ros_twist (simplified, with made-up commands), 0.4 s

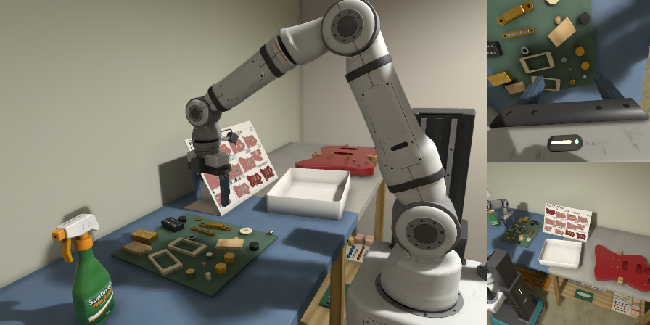R 132 -483 189, 0 0 -100, 14 99 0, 89. Base. Camera 756 46 501, -80 -54 -26, -55 84 -5

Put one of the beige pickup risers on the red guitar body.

twist: {linear: {x: 0.072, y: -0.213, z: -0.050}, angular: {x: 0.01, y: 0.00, z: -1.17}}
gripper: {position: 0.046}
cmd_vel: {linear: {x: 0.000, y: 0.000}, angular: {z: 0.000}}
